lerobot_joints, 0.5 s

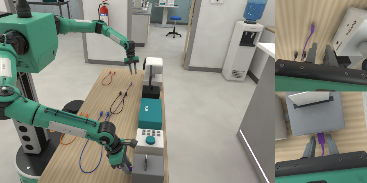R joints 72 60 -90 64 85 -47 7, 720 -576 867, 42 0 -91, -1 -100 0, 29. L joints 77 50 -91 92 -92 57 -49, 665 242 923, 21 -34 -92, 98 5 21, 23. Torso joints 684. Base. Camera 775 -1108 1573, -5 85 -52, 100 8 4
{"right_j1.pos": 71.6, "right_j2.pos": 59.7, "right_j3.pos": -90.0, "right_j4.pos": 64.4, "right_j5.pos": 85.5, "right_j6.pos": -46.9, "right_j7.pos": 7.0, "right_grip.pos": 26, "left_j1.pos": 77.2, "left_j2.pos": 50.1, "left_j3.pos": -90.6, "left_j4.pos": 92.0, "left_j5.pos": -91.8, "left_j6.pos": 57.1, "left_j7.pos": -49.4, "left_grip.pos": 21, "t1.pos": 684.4, "forward.pos": 0.0, "left.pos": 0.0, "turn_left.pos": 0.0}

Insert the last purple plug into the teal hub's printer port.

{"right_j1.pos": 73.4, "right_j2.pos": 64.3, "right_j3.pos": -88.7, "right_j4.pos": 72.5, "right_j5.pos": 84.8, "right_j6.pos": -49.8, "right_j7.pos": 10.7, "right_grip.pos": 26, "left_j1.pos": 75.1, "left_j2.pos": 47.7, "left_j3.pos": -90.5, "left_j4.pos": 85.0, "left_j5.pos": -83.6, "left_j6.pos": 63.3, "left_j7.pos": -57.9, "left_grip.pos": 21, "t1.pos": 684.3, "forward.pos": 0.2, "left.pos": -0.1, "turn_left.pos": 0.0}
